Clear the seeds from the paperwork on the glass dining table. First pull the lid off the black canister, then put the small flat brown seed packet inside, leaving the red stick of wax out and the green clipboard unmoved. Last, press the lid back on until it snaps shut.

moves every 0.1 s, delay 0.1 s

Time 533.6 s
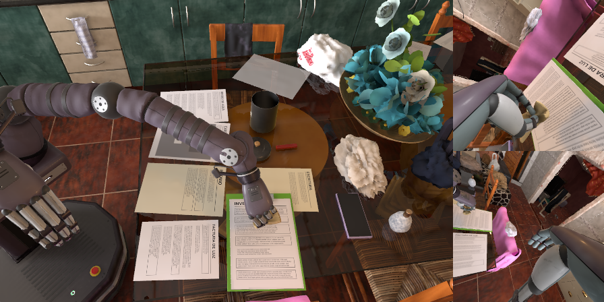C550 R415637330500600500580500440114t515476637i521609641m504609641r487610636l472611618e299580334 L526717369535594501490503599000t516468639i516453639m507462565r491463557l477465552e421643418

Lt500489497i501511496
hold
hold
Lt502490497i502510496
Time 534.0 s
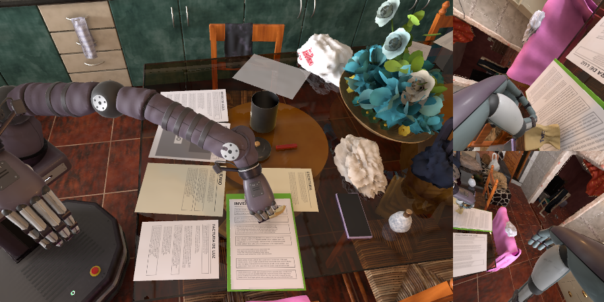C550 R415637330500600500580500440114t515476637i521609641m504609641r487610636l472611618e299580334 L526714370535594501490503599000t515466639i516456639m507462565r491463557l477465552e421643418

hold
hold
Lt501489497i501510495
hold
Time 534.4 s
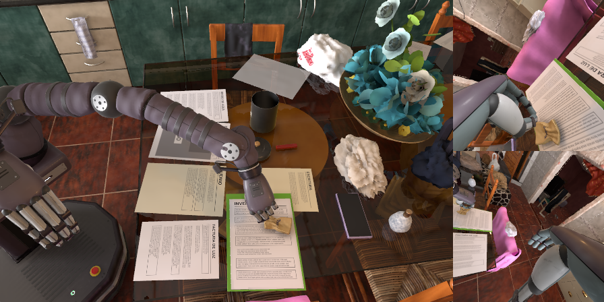C550 R415637330500600500580500440114t515476637i521609641m504609641r487610636l472611618e299580334 L526714370535594501490503599000t515466639i517456639m507462565r491463557l477465552e421643418

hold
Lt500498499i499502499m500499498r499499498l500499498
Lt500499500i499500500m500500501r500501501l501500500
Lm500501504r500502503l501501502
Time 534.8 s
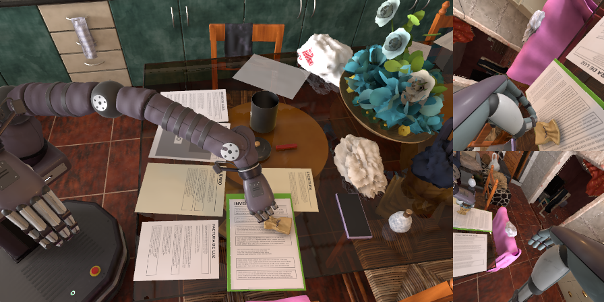C550 R415637330500600500580500440114t515476637i521609641m504609641r487610636l472611618e299580334 L526714370535594501490503599000t514467639i516456639m507462564r491463556l477464551e421643418

Lm500502506r500503505l501502504
L499499501t501501499i500498500m499501505r500502504l500502504
L499500501500501499500t500514501i499483502m499501506r500502505l500502505
L501503502500501498500t500528501i499472502m499500505r500501507l500501506
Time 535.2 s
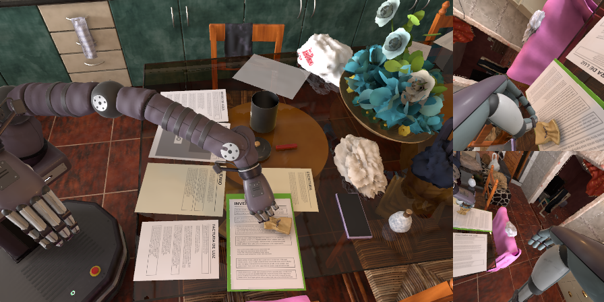C550 R415637330500600500580500440114t515476637i521609641m504609641r487610636l472611618e299580334 L526714370535594501490503599000t515468639i516453640m507464570r491466562l478467556e421643418

L502505503500502496500t500529500i499470501m500499505r500501507l500501506
L504507503500503495500i500477499m500499504r500501505l500501504
L504508504500504494500m500501505
L505509504500504493500t500502500
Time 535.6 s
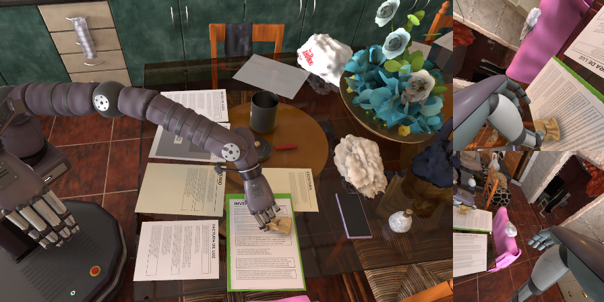C550 R415637330500600500580500440114t515476637i521609641m504609641r487610636l472611618e299580334 L528717372540592500493503600043t515499639i515418641m506464578r491468570l478468562e422644419

L505509504500504493500i500499500
L505510504500504493500
L505509504500504493500t500499500i500501500
L505510504500505494500
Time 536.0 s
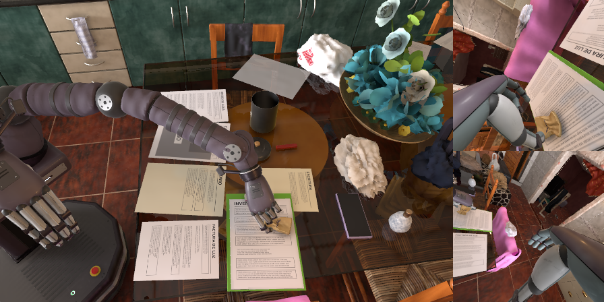C550 R415637330500600500580500440114t515476637i521609641m504609641r487610636l472611618e299580334 L531721373547588498498504600044t515499639i515417641m506465580r491468570l478468562e422646421

L505510505500504494500
L505510504500504493500
L506508504500504493500
L505509504500504493500
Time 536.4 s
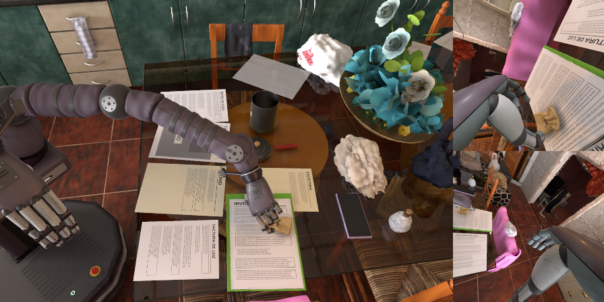C550 R415637330500600500580500440114t515476637i521609641m504609641r487610636l472611618e299580334 L533724374553585496503503600043t515499639i515417641m506465580r491468570l478468562e423649423

L506509505500504493500
L505510504500504494500
L504512504500504495500
L502515503500503496500
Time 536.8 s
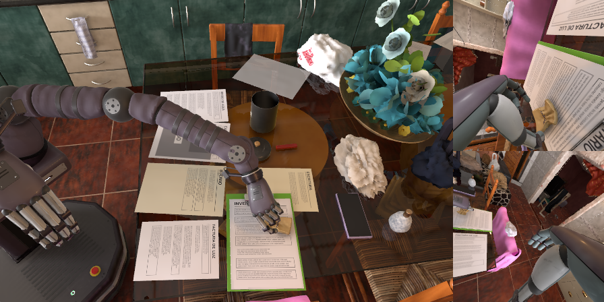C550 R415637330500600500580500440114t515476637i521609641m504609641r487610636l472611618e299580334 L536727375559581493508503600043t515499639i515417641m506465580r491468570l478468562e424653424

L501517501
L500517500
L499514500
L498510500500500499500
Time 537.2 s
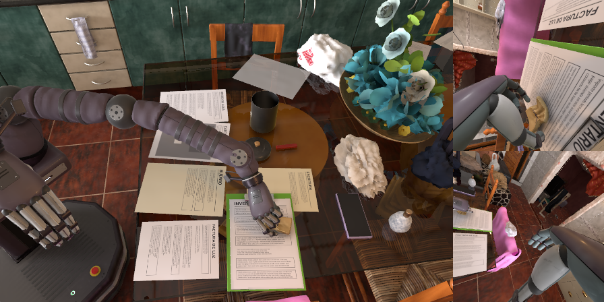C550 R415637330500600500580500440114t515476637i521609641m504609641r487610636l472611618e299580334 L537734376560579492510503599043t515499639i515417641m506465580r491468570l478468562e424659424

L498506500
L498503500
hold
hold
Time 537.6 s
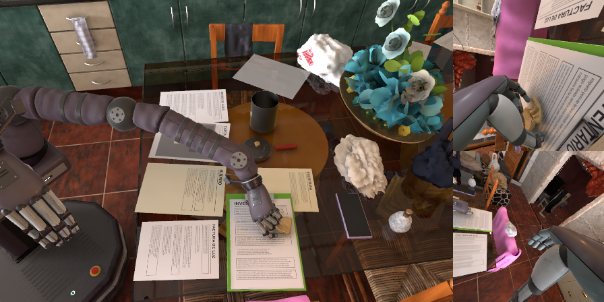C550 R415637330500600500580500440114t515476637i521609641m504609641r487610636l472611618e299580334 L537736376561579492510502599043t514498639i515417641m506465580r491468570l478468562e424661423

Lt502500500
Lt502496500i500505500
hold
Lt501496500i500505500
Li500505500
Li500505500
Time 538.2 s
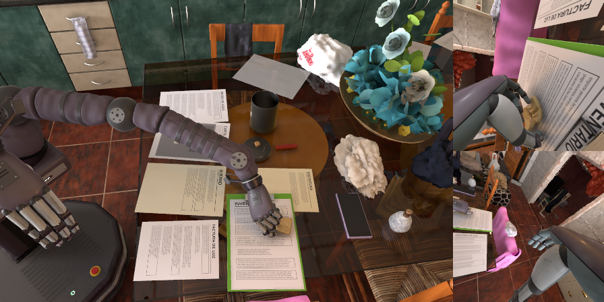C550 R415637330500600500580500440114t515476637i521609641m504609641r487610636l472611618e299580334 L537736376561579492510502599038t513497639i515422641m506465580r491468570l478468562e424662423

Lt502497501i500505500
Lt502497501i500505500
Lt502496500i500506500
Lt502495500i500506500
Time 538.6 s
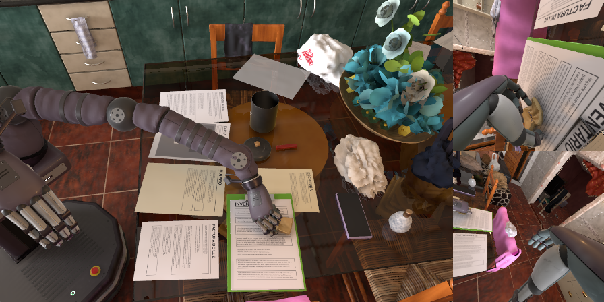C550 R415637330500600500580500440114t515476637i521609641m504609641r487610636l472611618e299580334 L537736376561579492510502599033t513495640i515429641m506465580r491468570l478468562e424662423

Lt502495500i500506500
Lt502495500i500506500
Lt502495500i500506500
Lt502495500i500506500
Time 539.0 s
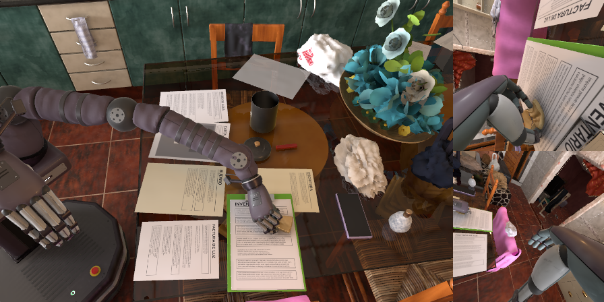C550 R415637330500600500580500440114t515476637i521609641m504609641r487610636l472611618e299580334 L537736376561579492510502599025t513490640i515436641m506465580r491468570l478468562e424662423

Lt502495500i500507499
Lt502495500i501507499
Lt502495500i501507499
Lt502494500i500506500
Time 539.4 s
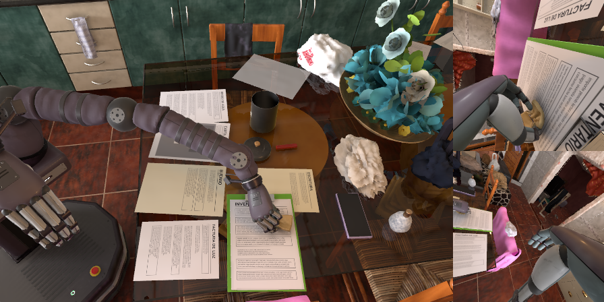C550 R415637330500600500580500440114t515476637i521609641m504609641r487610636l472611618e299580334 L537736376561579492510502599019t513487640i515441641m506465580r491468570l478468562e424662423

Lt502494500i500506500
Lt501494500i500506499
Lt501494500i500508499
Lt501494500i500508499
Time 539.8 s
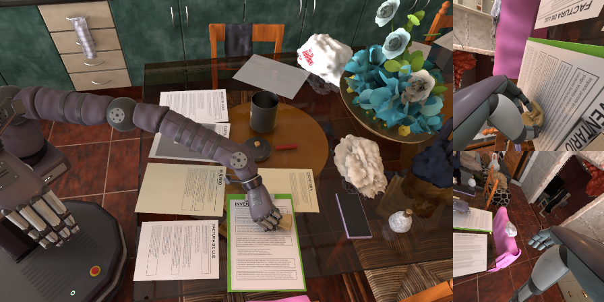C550 R415637330500600500580500440114t515476637i521609641m504609641r487610636l472611618e299580334 L537736376561579492510503599014t514484640i515444642m506465580r491468570l478468562e424662423

Lt501493500i500507499
Lt502493500i501508499
Lt502492500i501508499
Lt502492499i501508499
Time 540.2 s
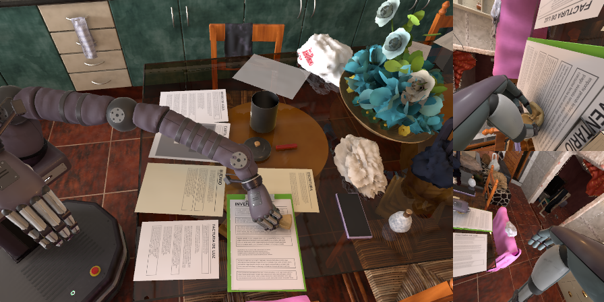C550 R415637330500600500580500440114t515476637i521609641m504609641r487610636l472611618e299580334 L537736376561579492510503599008t514480640i515450642m506465580r491468570l478468562e424662423

Lt501492499i501508498
Li501508497
Lt501488498i502512495m500500497r500499497l500499498
Lt502484496i503516492m500500496r500500496l500500497
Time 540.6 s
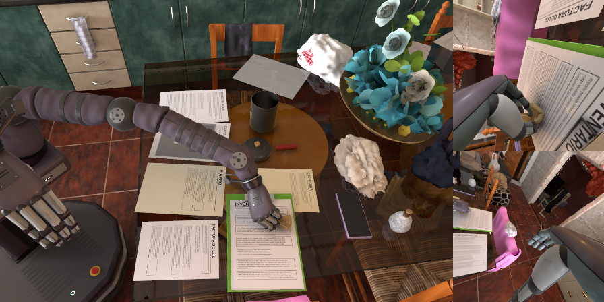C550 R415637330500600500580500440114t515476637i521609641m504609641r487610636l472611618e299580334 L537736376561579492510503599002t514477640i515454642m506465580r491468570l478468562e424662423

Lt502484496i503515492m500500496r500500496l500500497
Li503514493m500500496r500499496l500499497
Lm500500496r500499496l500499497
Lm500500496l500499497
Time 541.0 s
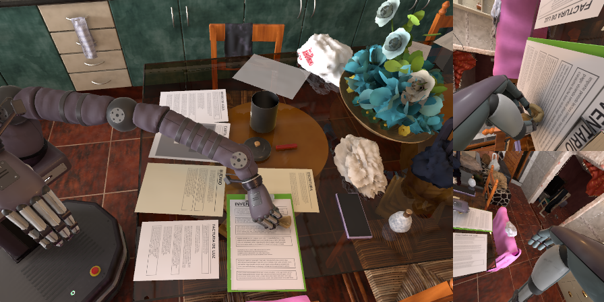C550 R415637330500600500580500440114t515476637i521609641m504609641r487610636l472611618e299580334 L537736376561578492510503599000t514473639i517457641m507465574r491467564l478467558e424661423

Lm500500496r500499497l500499497
Li500514493m500500496r500499497l500499497
Lm500500496r500499497l500499497
Lm500499497r500499497
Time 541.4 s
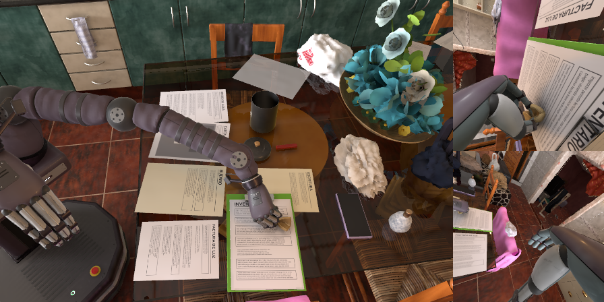C550 R415637330500600500580500440114t515476637i521609641m504609641r487610636l472611618e299580334 L537735376562578491510503599000t515473639i519457641m507464569r491466560l478466554e424661423

Lm500499498r500498498l499499498
L497501500m500498498l499499499
L497499500
L497495501t503487497i499514493
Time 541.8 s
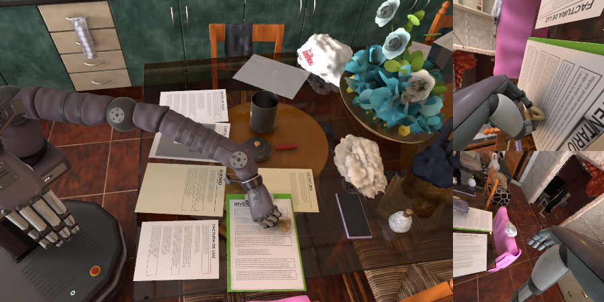C550 R415637330500600500580500440114t515476637i521609641m504609641r487610636l472611618e299580334 L537735376562578491510503599000t513472639i519457641m507463566r491464558l477465552e424661423

L496489502
L496481503t503491498i500511495
L493472505t503494499i501508497
L491465508m500501502r500500501l500500501
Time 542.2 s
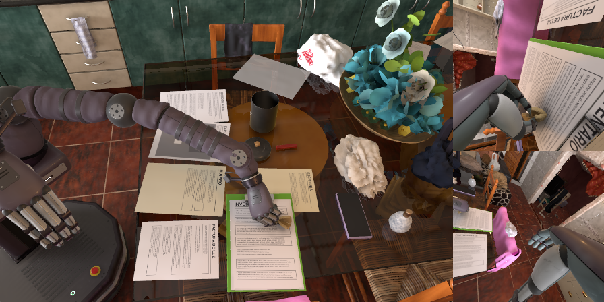C550 R415637330500600500580500440114t515476637i521609641m504609641r487610636l472611618e299580334 L537732376561579492510503599000t512473639i515457641m507462565r491464558l477465552e424655426

L489460510t503493499r500501502
L488461510m500501502
L490468508m500500502l501501501
L493477506
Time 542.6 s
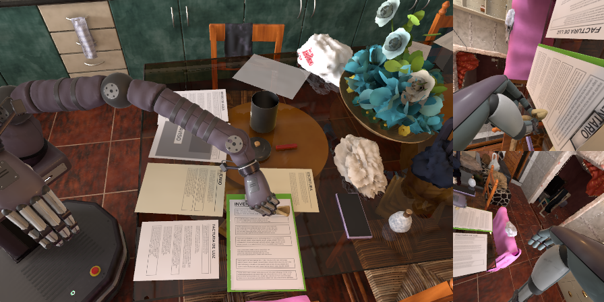C550 R415637330500600500580500440114t515476637i521609641m504609641r487610636l472611618e299580334 L533719380561579491510503599000t514473640i515457641m507463567r491465559l477465553e422641433

hold
L497494501
hold
hold
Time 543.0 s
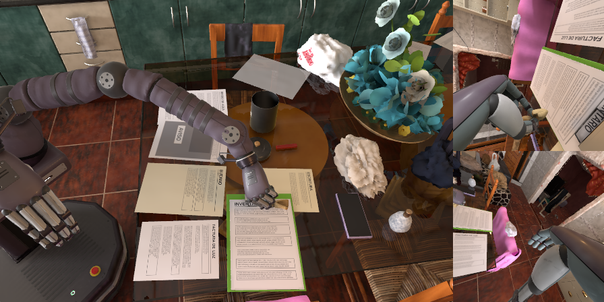C550 R415637330500600500580500440114t515476637i521609641m504609641r487610636l472611618e299580334 L532715381561579492510503599000t514473640i515457641m507463569r491465560l478466554e422639434

hold
hold
hold
hold
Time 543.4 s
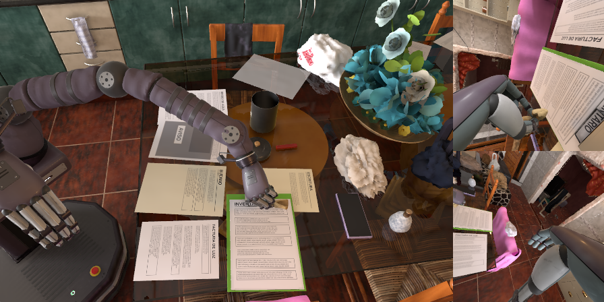C550 R415637330500600500580500440114t515476637i521609641m504609641r487610636l472611618e299580334 L532715381561579492510503599000t514473640i515457641m507463569r491465560l478466554e422639434

hold
hold
hold
hold
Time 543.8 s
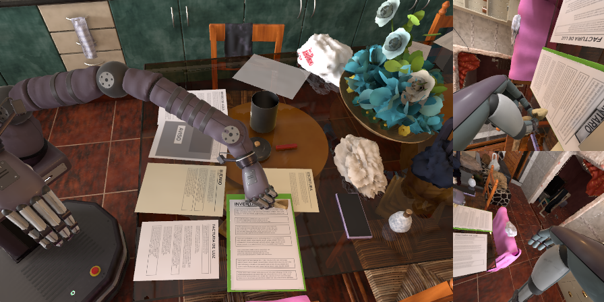C550 R415637330500600500580500440114t515476637i521609641m504609641r487610636l472611618e299580334 L532715381561579492510503599000t514473640i515457641m507463569r491465560l478466554e422639434

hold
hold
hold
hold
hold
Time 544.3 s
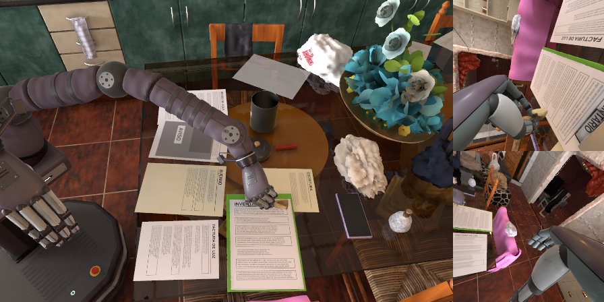C550 R415637330500600500580500440114t515476637i521609641m504609641r487610636l472611618e299580334 L532715381561579492510503599000t514473640i515457641m507463569r491465560l478466554e422639434

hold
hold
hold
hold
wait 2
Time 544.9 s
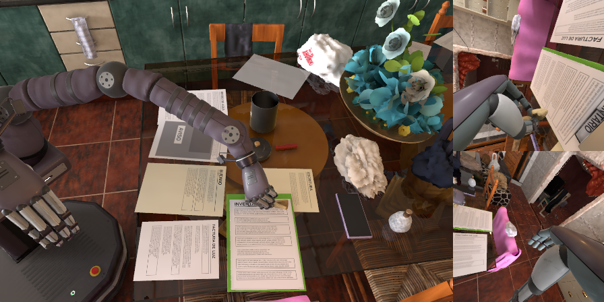C550 R415637330500600500580500440114t515476637i521609641m504609641r487610636l472611618e299580334 L532715381561579492510503599000t514473640i515457641m507463569r491465560l478466554e422639434

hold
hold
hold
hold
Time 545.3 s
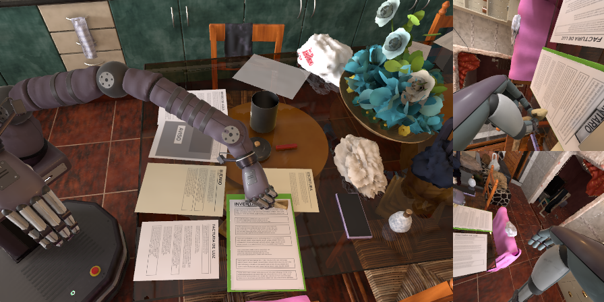C550 R415637330500600500580500440114t515476637i521609641m504609641r487610636l472611618e299580334 L532715381561579492510503599000t514473640i515457641m507463569r491465560l478466554e422639434

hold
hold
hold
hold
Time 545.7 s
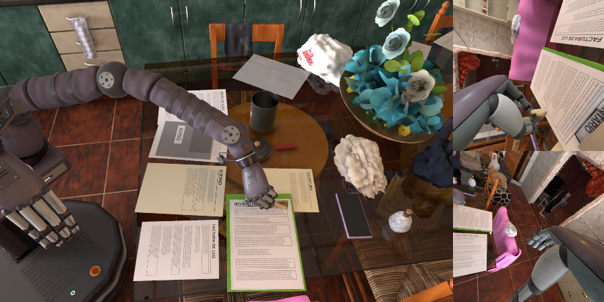C550 R415637330500600500580500440114t515476637i521609641m504609641r487610636l472611618e299580334 L532715381561579492510503599000t514473640i515457641m507463569r491465560l478466554e422639434

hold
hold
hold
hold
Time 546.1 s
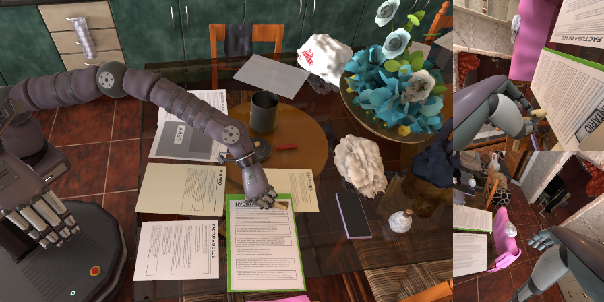C550 R415637330500600500580500440114t515476637i521609641m504609641r487610636l472611618e299580334 L532715381561579492510503599000t514473640i515457641m507463569r491465560l478466554e422639434

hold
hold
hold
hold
